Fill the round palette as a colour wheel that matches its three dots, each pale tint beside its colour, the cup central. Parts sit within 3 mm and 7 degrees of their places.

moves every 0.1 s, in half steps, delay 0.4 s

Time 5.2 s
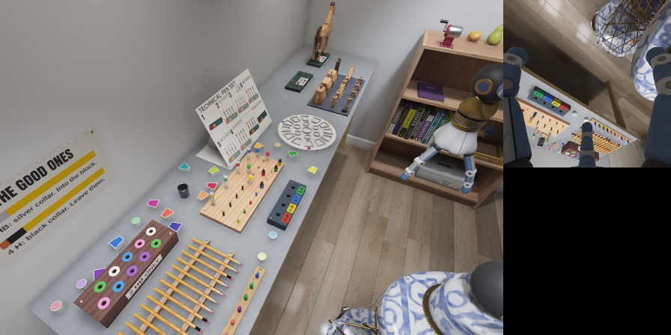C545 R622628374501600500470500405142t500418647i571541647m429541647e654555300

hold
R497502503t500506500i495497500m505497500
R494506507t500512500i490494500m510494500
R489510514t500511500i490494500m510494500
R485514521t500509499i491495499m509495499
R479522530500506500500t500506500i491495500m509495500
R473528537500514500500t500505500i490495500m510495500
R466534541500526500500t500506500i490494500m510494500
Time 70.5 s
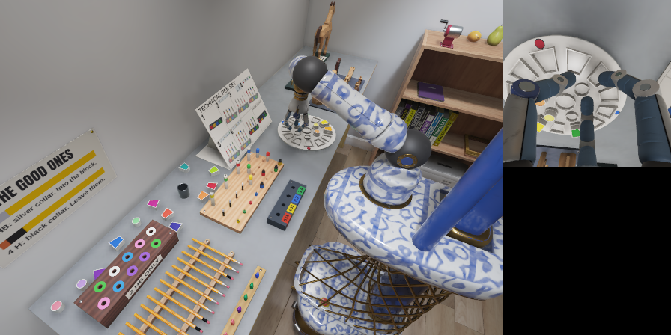C545 R550683497500600501432499574033t500476646i521512646m479512647e540586424

R399484414498534501500e490508422
R396484420500532502500e492512430
R390484427500532500500e491520442
R388484434498534500500e489528460
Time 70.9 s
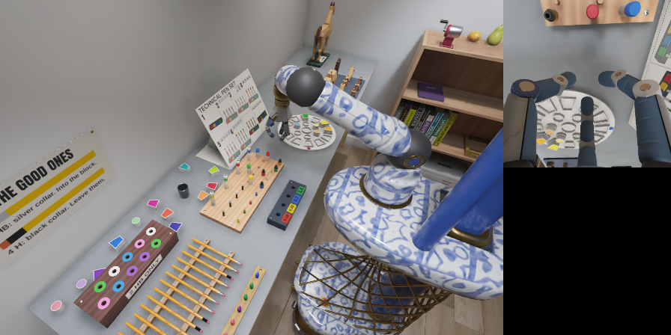C545 R529679477501600501452500588033t500476646i521512646m479512647e534585402

R382484443498534501500e489532479
R378488450500532502500e484538500
R373496462500532502500e480548524
R373508474500530502500e481558547
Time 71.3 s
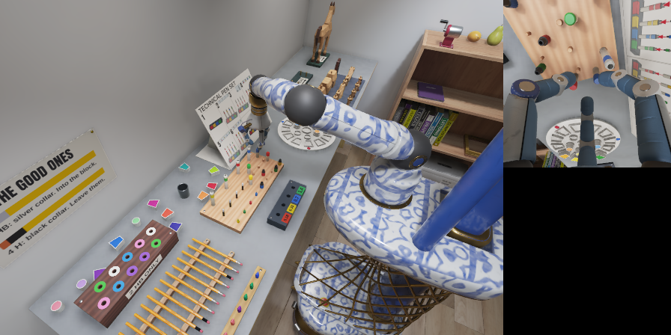C545 R505676459501600501476499597033t500476646i521512646m479512647e531588386

R383534489499526504500e479572573
R402554497499522504500e486582585
R436566501497516503500
R466568504497510503500
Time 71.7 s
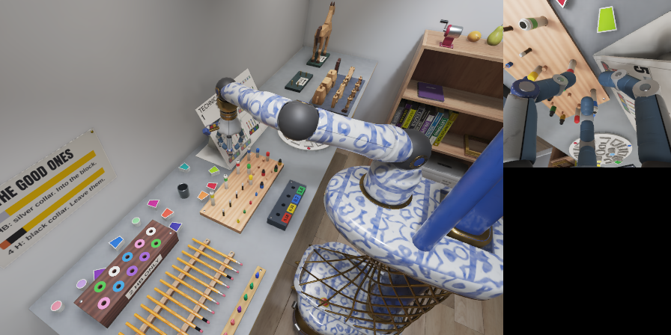C545 R478673447501600501501499600033t500476646i522512646m479512647e528597385

R484552506
R494536507
R499518504
hold
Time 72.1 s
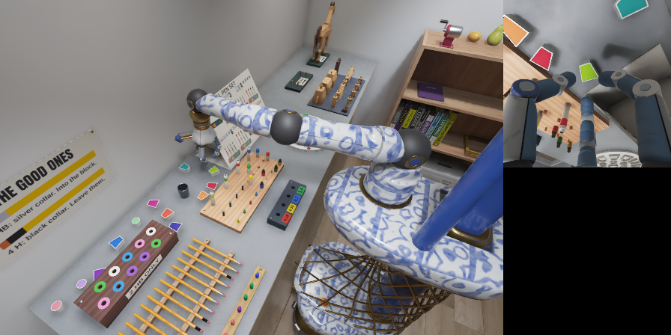C545 R458684445502600500517499599033t500476646i522512646m479512647e525614401

hold
hold
R503508503t500497500i502502500m498501500
R505516505t500496500i503502500m497502500
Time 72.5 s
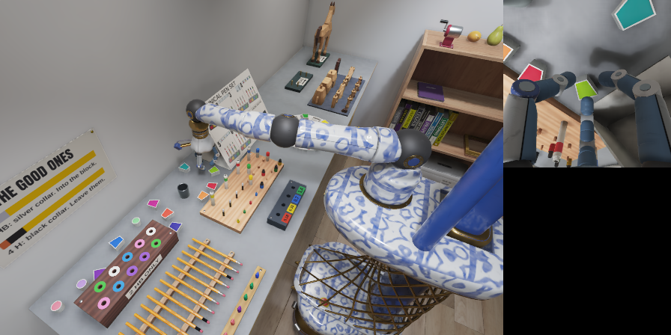C545 R456692445501600500519500598033t500476646i522512646m479512647e525620406

R505522505
R501526502
R500522500
R500516500
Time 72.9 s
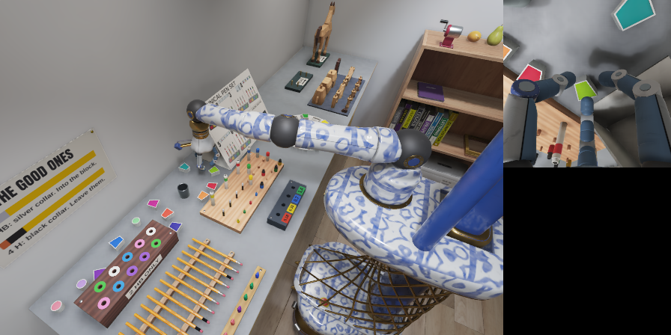C545 R456693445500600500519500598034t500475646i522512646m478513647e525620405

R501508494
R504506484
R505504479m498500501
R506504477m496500501
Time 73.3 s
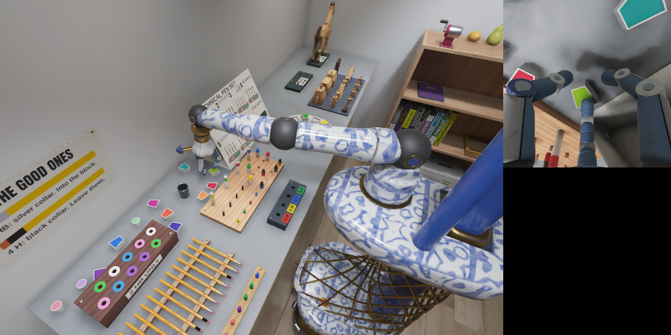C545 R456698446501600500519500598040t500472647i524514646m476514647e525622406

R503504478m496500502
R502504482m495501502
R502504490
Rm495501502
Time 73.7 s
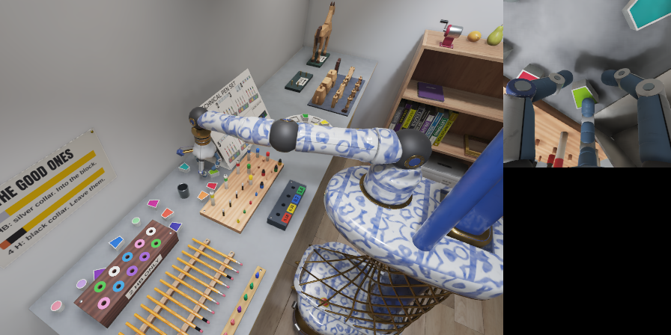C545 R457699443501600500519500598039t500472647i524514646m478514645e525621402

Rm495501502
hold
Rm495502502
hold
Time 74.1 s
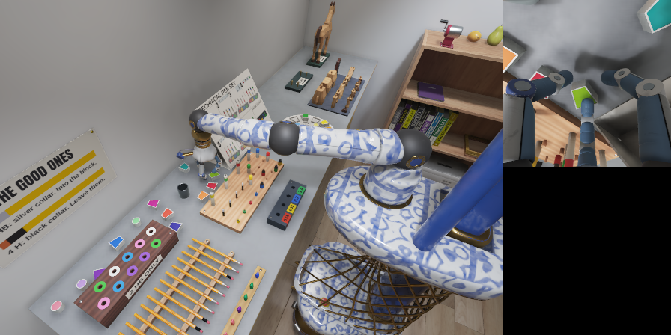C545 R458698440501600500519500598039t500472647i524514646m477514646e524619397

Rm495502503
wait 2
Rm495503502
hold
R500504500t500502500i498499500m502500500
R500496500t500505499i494496498m507497498
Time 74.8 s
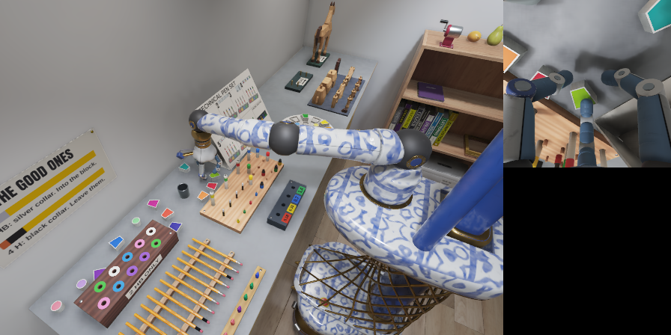C545 R458698440501600500519500598040t500472647i524514646m476513647e524619397

R504492501500496502500t500507498i492495497m510495497
R510488502500486502500t500506498i492495497m509495497
R520490503500472500500t500498501i503502502m497502501e499488477
R531498501502458500500
R529506501502458500500
R518512500500470500500m497502501
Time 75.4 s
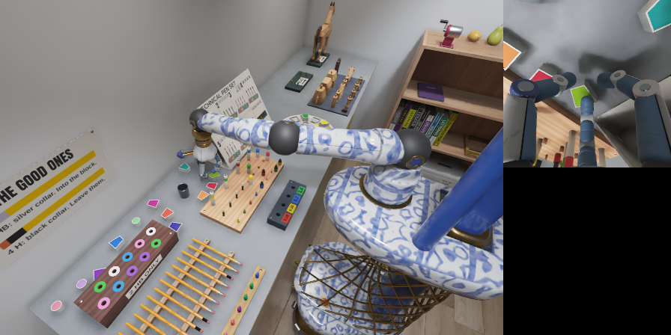C545 R458697440500600500516500599027t500477645i518510644m482510645e524618396

R510516500500486500500t500499500
R504518501500496498500
R500514500
R500510502500500500500
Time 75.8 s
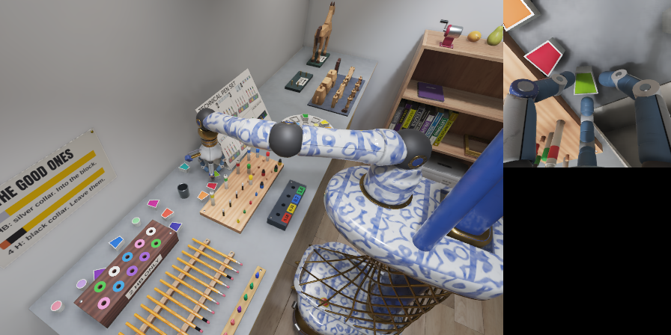C545 R464697440500600500488500599034t500475646i522513647m478513646e524614390

R500506500
hold
hold
hold
